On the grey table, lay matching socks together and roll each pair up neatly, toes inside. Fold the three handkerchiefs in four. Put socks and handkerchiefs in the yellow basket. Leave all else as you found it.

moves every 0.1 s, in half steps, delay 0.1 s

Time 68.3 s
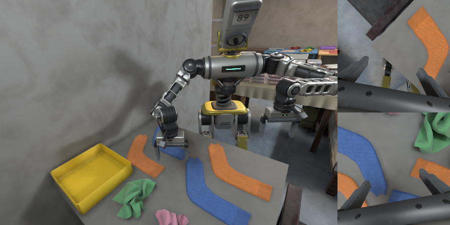C527 R494625385500600500400500509110e480598450 L607611394500600500400500509110e677564412

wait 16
B500500498
B500500491
B500500478
L498500500 B500500464
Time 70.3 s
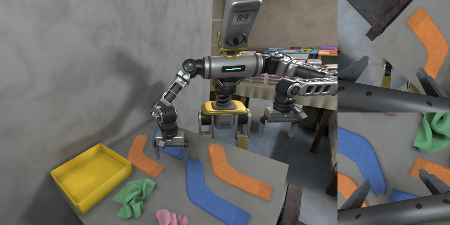C527 R493625386500600500401500510110e479598451 L606611393500600500401500510110e676564411

R498500502 B500500452
R498500502 B500500442
R498500502 B500500433
L498500500 B500500428
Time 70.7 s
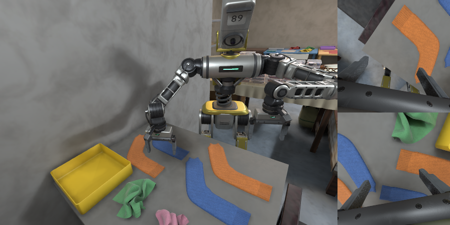C527 R480625399500600500403500524110e474598465 L593611391500600500403500524110e664564399

B500500425
B500500425
B500500428
B500500435
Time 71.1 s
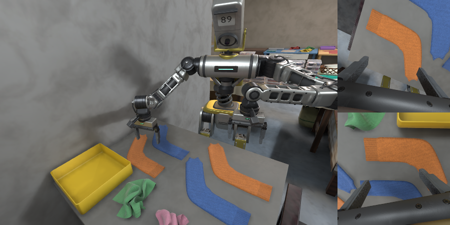C527 R461625424500600500410500544110e471598490 L570611392500600500410500545110e641564384

B500500443
B500500453
L502500500 B500500464
B500500478
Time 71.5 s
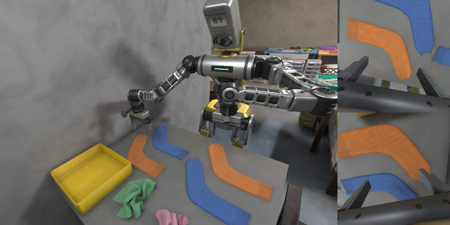C527 R451625447500600500420500559110e473598510 L553611396500600500420500560110e622564375

R502500498
R502500496 L502500498
hold
hold
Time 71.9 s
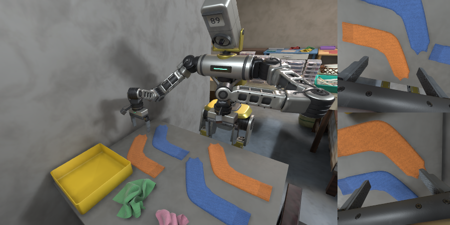C527 R450625451500600500422500563110e474598514 L549611397500600500422500563110e617564374

hold
R498500504500502502460 L486500501498500502460
R497500510498504502460e494494520 L468500501496502504460
R492500517496508504460e490486535 L440502502493504505460
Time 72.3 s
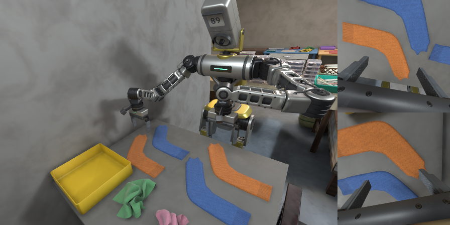C527 R450625451500600500422500563109e474598514 L549611397500600500422500563110e617564374

R489500525495512508476e489484547 L417504504491506509472
R489502527493514509500e493486550 L409506503489506511500
R491504527493514507500e497488548 L411506503489506511500
R489502525493514507500e498488542 L413508503489506513500
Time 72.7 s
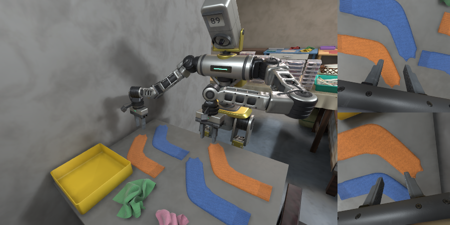C527 R448626456494600496428498569046e472595523 L533612398494600494424499565046e604564375

R490504523493514507500e498488540 L417512504489508513500
R490506523493514507500e500486540 L421514502489508511500
R490504521495514508500e500484538 L423516502489506511500
R490506523495514510500 L427518503489506513500
